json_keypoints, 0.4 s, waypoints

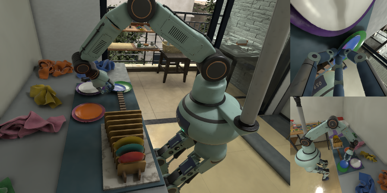R 386 -242 46, -51 -41 -76, -59 -48 65, 2, tips 0 -11 147, 7 4 147, -7 4 147. Base. Camera 440 627 548, -24 -81 -53, -97 23 9
{"arm": {"points": [446.8, -193.9, 137.2, 392.7, -237.1, 38.5, 379.6, -247.8, 53.0], "thumb": [0.0, -11.4, 147.4], "index": [6.6, 4.3, 146.9], "middle": [-6.8, 4.5, 147.1]}, "base": [0.0, 0.0, 0.000]}

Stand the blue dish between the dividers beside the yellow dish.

{"arm": {"points": [446.9, -193.8, 137.2, 395.6, -234.8, 35.5, 376.9, -250.0, 56.0], "thumb": [0.0, 7.6, 136.4], "index": [-14.4, -7.7, 130.9], "middle": [14.2, -8.5, 131.1]}, "base": [-0.2, -0.1, 0.000]}
